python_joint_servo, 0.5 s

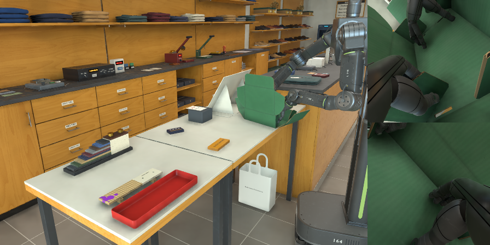R joints 53 31 -97 75 78 -20 -23, 485 -63 813, 3 3 -100, 44 90 4, 81, tips 15 -10 103, 17 89 104, 3 86 105, -10 90 102, -23 87 86. L joints -7 19 -36 108 -2 -54 17, 379 67 828, 5 3 -100, -90 43 -4, 0, tips 15 -35 103, 18 -45 106, 5 -42 103, -10 -38 101, -20 -38 91. Torso joints 861. Base. Camera 298 1810 1372, 34 -89 -31, -94 -35 -3
right.servo_j([0.924, 0.533, -1.700, 1.310, 1.368, -0.350, -0.398])
right.gripper.move(0.081)
right.move_thumb(0.015, -0.010, 0.103)
right.move_index(0.017, 0.089, 0.104)
right.move_middle(0.003, 0.086, 0.105)
right.move_ring(-0.010, 0.090, 0.102)
right.move_little(-0.023, 0.087, 0.086)
left.servo_j([-0.120, 0.336, -0.625, 1.886, -0.033, -0.937, 0.296])
left.gripper.move(0.000)
left.move_thumb(0.015, -0.035, 0.103)
left.move_index(0.018, -0.045, 0.106)
left.move_middle(0.005, -0.042, 0.103)
left.move_ring(-0.010, -0.038, 0.101)
left.move_little(-0.020, -0.038, 0.091)
torso.move(0.861)
base.move(0.000, 0.000, 0.000)

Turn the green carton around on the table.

right.servo_j([0.918, 0.518, -1.704, 1.286, 1.380, -0.355, -0.405])
right.gripper.move(0.069)
right.move_thumb(0.019, -0.003, 0.105)
right.move_index(0.017, 0.090, 0.104)
right.move_middle(0.003, 0.087, 0.107)
right.move_ring(-0.010, 0.090, 0.103)
right.move_little(-0.024, 0.087, 0.086)
left.servo_j([-0.136, 0.324, -0.611, 1.852, -0.022, -0.904, 0.324])
left.move_thumb(0.018, -0.067, 0.082)
left.move_index(0.015, -0.019, 0.093)
left.move_middle(0.004, -0.033, 0.100)
left.move_ring(-0.009, -0.036, 0.100)
left.move_little(-0.023, -0.038, 0.092)
torso.move(0.859)
